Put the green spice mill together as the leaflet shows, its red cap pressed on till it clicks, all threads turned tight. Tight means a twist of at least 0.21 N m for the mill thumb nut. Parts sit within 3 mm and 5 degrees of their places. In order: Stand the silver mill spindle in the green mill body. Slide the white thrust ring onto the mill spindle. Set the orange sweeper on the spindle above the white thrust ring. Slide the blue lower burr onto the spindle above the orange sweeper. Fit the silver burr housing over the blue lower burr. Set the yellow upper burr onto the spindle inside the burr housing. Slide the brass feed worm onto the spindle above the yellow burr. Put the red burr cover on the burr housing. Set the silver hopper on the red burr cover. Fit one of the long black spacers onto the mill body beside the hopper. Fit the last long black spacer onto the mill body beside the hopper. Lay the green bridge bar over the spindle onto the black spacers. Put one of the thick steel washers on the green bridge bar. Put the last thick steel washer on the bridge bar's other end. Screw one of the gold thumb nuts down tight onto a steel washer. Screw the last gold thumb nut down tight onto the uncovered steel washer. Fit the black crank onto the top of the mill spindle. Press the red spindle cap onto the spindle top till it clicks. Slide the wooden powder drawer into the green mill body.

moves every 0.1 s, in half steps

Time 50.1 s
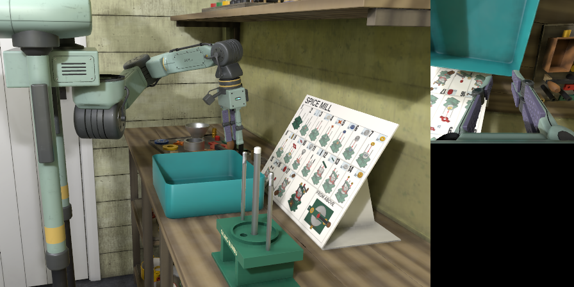C516 R515581565512599506458500591038e436540613

R521508610499494506500e475522507
R520508606499494504500e484516504
R522510606499492504500e490504501
R525510610499492506500e494480497
R527508607499494506500e503478496
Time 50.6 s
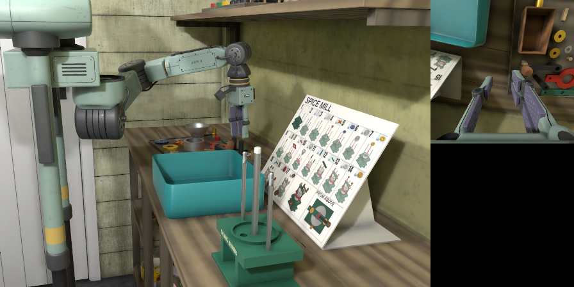C516 R520584594506600503453500588038e431542614

R527506609499494504500e518494498
R526510605499492504500e524506499
R526510601499492504500e532506498
R524514592499494504500e536508497
R519530566498496502500e530518500
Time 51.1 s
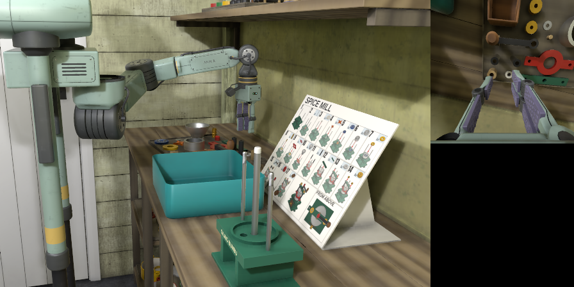C516 R526586621501600500447500585038e438542613

R514548541500498502500e516524502
R508554517e504524503
R505548505
R500536498
R500522498
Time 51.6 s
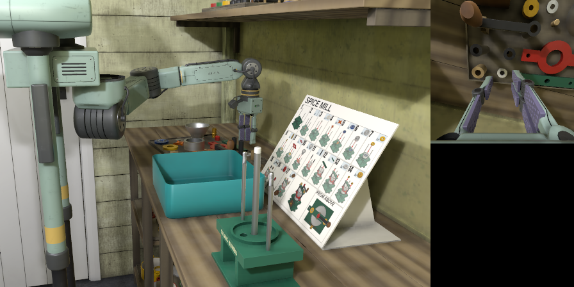C516 R528598627500600500446500584038e440549614

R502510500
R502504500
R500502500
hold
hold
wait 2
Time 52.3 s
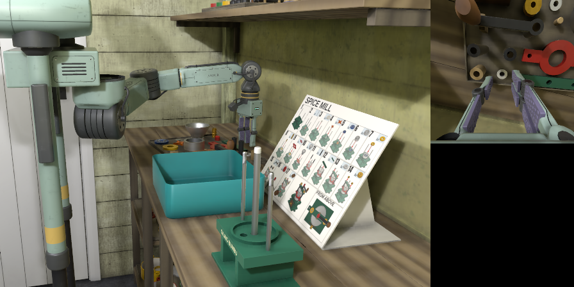C516 R528600627500600500446500584038e439549614

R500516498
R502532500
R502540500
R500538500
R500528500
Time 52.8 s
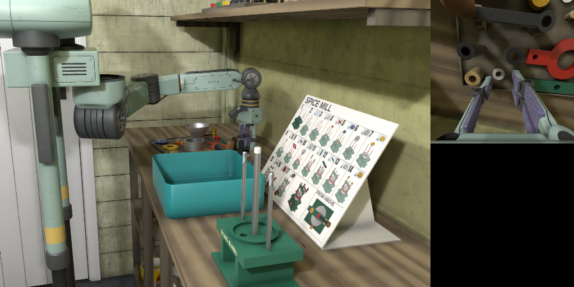C516 R528607627500600500447500585038e439554615

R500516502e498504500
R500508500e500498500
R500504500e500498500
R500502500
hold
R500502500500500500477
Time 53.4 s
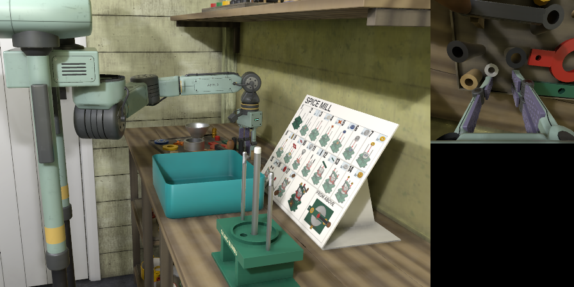C516 R528609627500600500447500584038e439554615

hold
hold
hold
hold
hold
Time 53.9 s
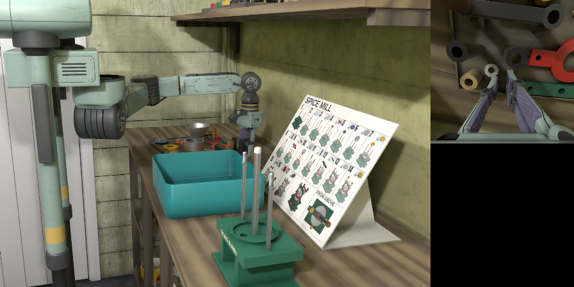C516 R528610627500600500446500584015e439554615

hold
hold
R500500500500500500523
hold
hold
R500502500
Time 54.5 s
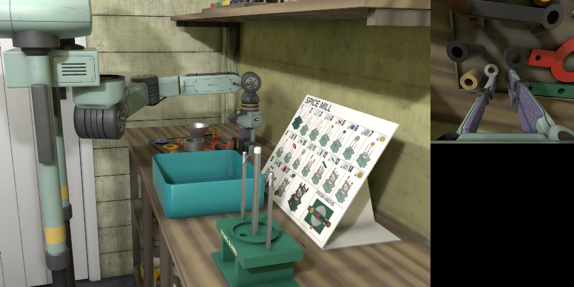C516 R528609627500600500446500584028e439554615

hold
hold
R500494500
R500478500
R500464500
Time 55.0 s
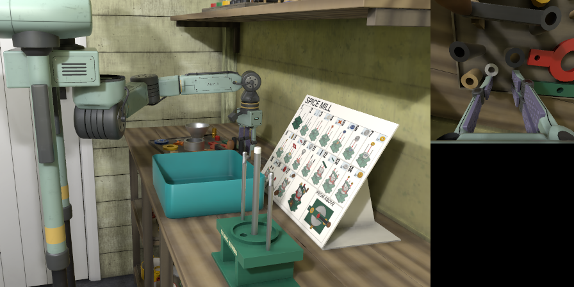C516 R528608627500600500447500584038e439553615

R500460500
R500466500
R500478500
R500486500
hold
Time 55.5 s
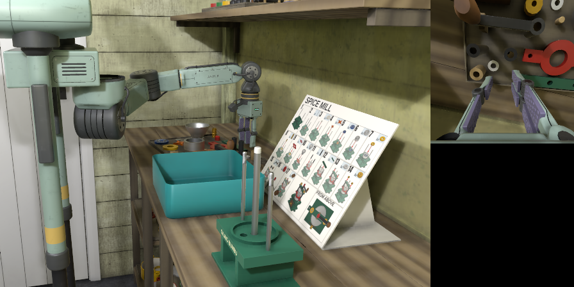C516 R528600627500600500446500584038e439550614

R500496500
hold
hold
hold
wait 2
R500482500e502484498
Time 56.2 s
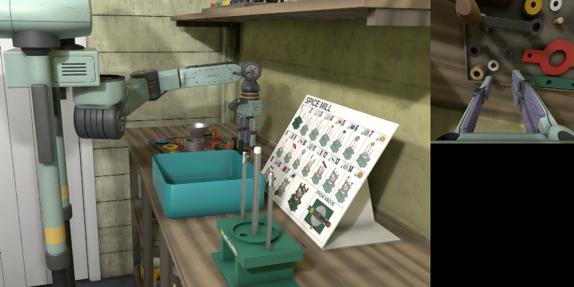C516 R528600627500600500446500584038e439550614

R500462498
R500444498500502500500
R500440498500506500500
R499454494500514500500
R498472488500522500500
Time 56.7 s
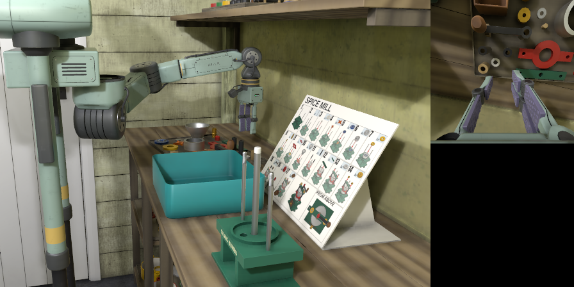C516 R528587626500600500451500587038e440544613

R496488484500528500500e494490499
R496496482500534500500
R496498482500538500500
R498498482500538500500
R498502484500534500500
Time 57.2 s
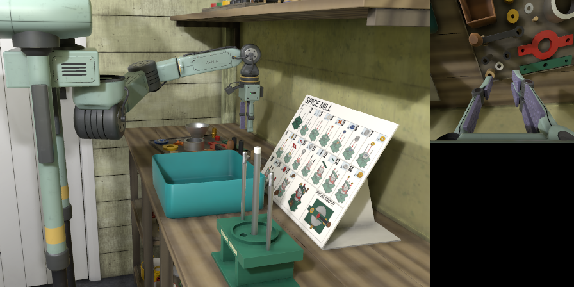C516 R527585622500600500479500598038e439543613

R496508486498528500500
R497528490498520500500e492510503
R499548494500512500500
R500556498
R500550500
